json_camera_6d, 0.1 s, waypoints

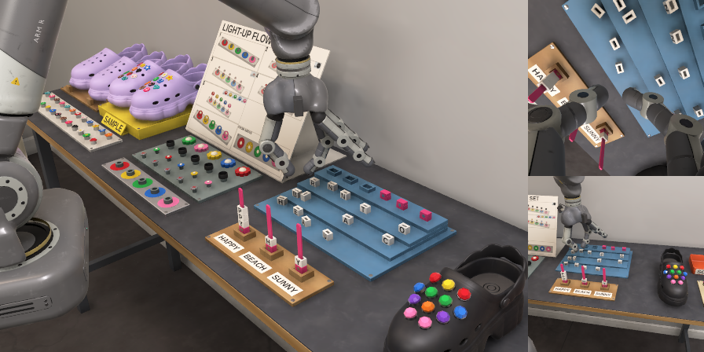R 65 -21 1212, 8 89 45, 100 -9 1, 15, tips 0 -21 176, 30 124 158, 0 17 178, -30 122 160. Base. Camera 666, -7 -89 -45
{"arm": {"position": [0.065, -0.021, 1.212], "rotation": [-0.055, -0.449, 0.892, 0.996, -0.093, 0.014], "gripper": 0.015, "thumb": [0.000, -0.021, 0.176], "index": [0.030, 0.124, 0.158], "middle": [0.000, 0.017, 0.178], "ring": [-0.030, 0.122, 0.160]}, "base": [0.000, 0.000, 0.000]}

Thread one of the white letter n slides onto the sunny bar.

{"arm": {"position": [0.095, -0.019, 1.260], "rotation": [-0.351, -0.408, 0.843, 0.933, -0.227, 0.279], "gripper": 0.016, "thumb": [0.000, -0.019, 0.175], "index": [0.030, 0.125, 0.157], "middle": [0.000, 0.018, 0.178], "ring": [-0.030, 0.125, 0.157]}, "base": [0.001, 0.000, 0.000]}
